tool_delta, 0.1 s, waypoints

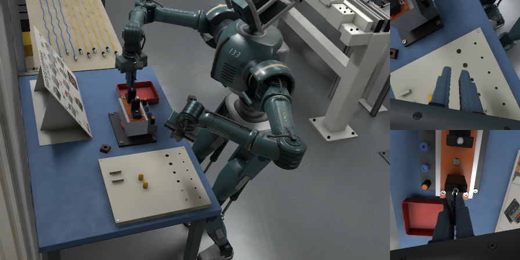R -113 988 1389, 0 100 0, -79 0 -61, 5. L 70 999 1123, -16 88 45, 91 31 -27, 14. Base. Camera 1155, 9 65 76, 99 -13 0

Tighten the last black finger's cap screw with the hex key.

R500501502500500503495 L500499499500500500500 B500500500
